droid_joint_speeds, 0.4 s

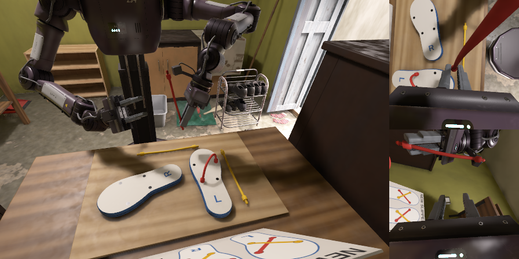R joints 15 33 -48 96 10 36 -75, 528 6 218, 49 73 46, -57 -13 81, 36. L joints 83 52 -86 99 -63 7 40, 532 135 145, 15 -45 -88, -97 8 -21, 13. Torso joints 729. Camera 1031 9 511, -75 25 -61, 29 96 3

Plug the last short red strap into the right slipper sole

[0.04, -0.09, -0.05, -0.14, 0.10, 0.17, -0.21, 0.68, -0.06, -0.18, 0.09, -0.06, -0.21, 0.17, 0.67, 1.00, 0.000]
